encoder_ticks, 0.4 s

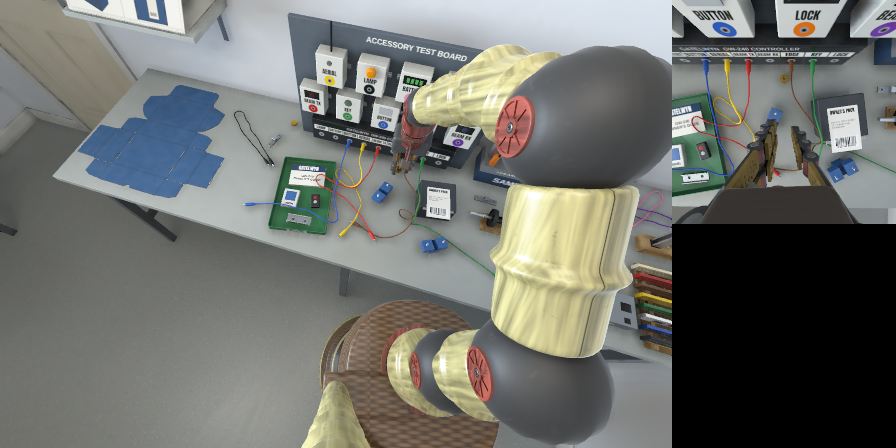R joints -4 1 39 96 -5 34 20, 578 25 195, 18 -4 -98, -21 -98 0, 22. Torso joints 190. Base. Camera 38 197 909, 43 2 -90, 5 -100 0
2004,2056,2496,3141,1990,2432,2273,22,190,0,0,2048

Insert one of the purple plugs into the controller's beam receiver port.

2002,2056,2496,3140,1989,2432,2275,22,190,-27,-110,2049
